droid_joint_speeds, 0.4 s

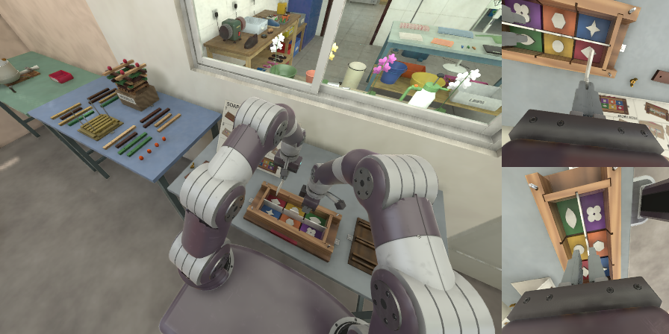R joints -29 29 31 89 1 32 -62, 415 7 145, 0 1 -100, -100 1 0, 16. L joints -7 28 29 83 0 41 7, 488 138 185, 0 0 -100, 0 100 0, 3. Torso joints 824. Base. Camera 9 37 836, 55 29 -78, 47 -88 0

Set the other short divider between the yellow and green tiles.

[0.58, -0.21, 0.08, 0.23, 0.02, -0.11, -0.60, 0.77, -0.31, -0.27, 0.29, 0.45, 0.00, -0.48, 0.31, 1.00, 0.000, 0.000, 0.000, 0.000]
